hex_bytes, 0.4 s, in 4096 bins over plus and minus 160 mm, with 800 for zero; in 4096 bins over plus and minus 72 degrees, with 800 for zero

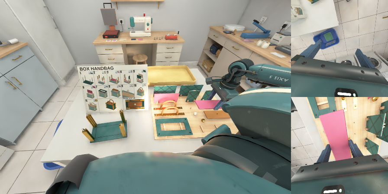R 359 422 364, -5 100 0, -8 0 100, 57. L -547 160 125, 0 100 0, -39 0 -92, 110. Base. Head -29 46. Camera 586, 0 72 70, 100 0 0

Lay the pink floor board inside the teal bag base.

D499C77D38047EE7DF934800800800800800800000800800800800800
